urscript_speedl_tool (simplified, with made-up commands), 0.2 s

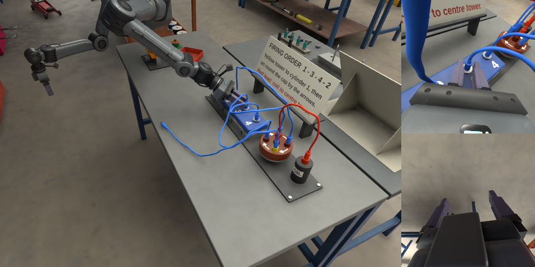R -886 880 1307, 0 100 0, -58 0 82, 94. L 173 660 879, 82 49 -31, -35 0 -94, 22. Base. Camera 1553, 0 69 73, 100 0 0

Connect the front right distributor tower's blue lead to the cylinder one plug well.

right: speedl(in_tool([0.000, 0.000, 0.000, 0.00, 0.00, 0.00]), a=5)
right: rq_move(0)
left: speedl(in_tool([0.006, 0.001, -0.060, 0.00, 0.00, 0.00]), a=5)
left: rq_move(195)
set_base([0.000, 0.000, 0.00])
